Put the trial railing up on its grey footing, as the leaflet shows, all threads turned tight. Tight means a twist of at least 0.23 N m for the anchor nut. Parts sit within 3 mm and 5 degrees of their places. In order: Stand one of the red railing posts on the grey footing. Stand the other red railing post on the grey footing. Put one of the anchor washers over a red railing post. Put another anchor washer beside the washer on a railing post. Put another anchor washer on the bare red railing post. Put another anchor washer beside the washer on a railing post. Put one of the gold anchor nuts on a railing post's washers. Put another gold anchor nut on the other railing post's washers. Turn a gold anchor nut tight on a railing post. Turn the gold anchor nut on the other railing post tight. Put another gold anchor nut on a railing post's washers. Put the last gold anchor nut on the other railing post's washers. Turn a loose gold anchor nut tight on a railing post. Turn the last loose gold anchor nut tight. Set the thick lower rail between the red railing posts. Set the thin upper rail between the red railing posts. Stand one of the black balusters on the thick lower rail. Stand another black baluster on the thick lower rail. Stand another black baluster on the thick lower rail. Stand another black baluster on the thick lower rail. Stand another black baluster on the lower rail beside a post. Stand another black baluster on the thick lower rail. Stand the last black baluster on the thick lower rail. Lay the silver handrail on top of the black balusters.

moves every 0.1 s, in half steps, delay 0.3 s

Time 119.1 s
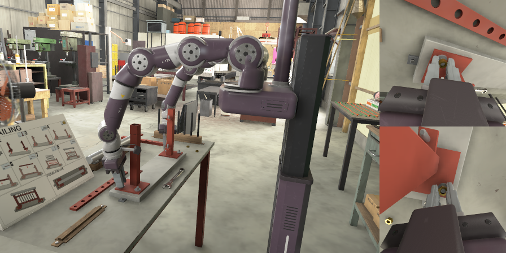C515 R476628606503596472400503501017e506516600 L441629494514596523514475596018e465512477

R504498498503612466500 L502498501517614528500
R504498498503612466500 L502498501519614529500
R504498498502610468500 L502498501520612528500
R504498498502612468500 L503498499517614528500
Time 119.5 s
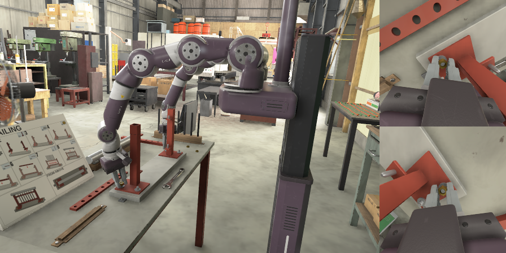C515 R475628606503596472437523574018e506516601 L441629494515596523584475548018e466513476

R504498498500602471510 L503498499515602527510
R504498498501562481505 L503498499511562517505
R503498499502520494500 L503498499504522505500
R501498498500502500500
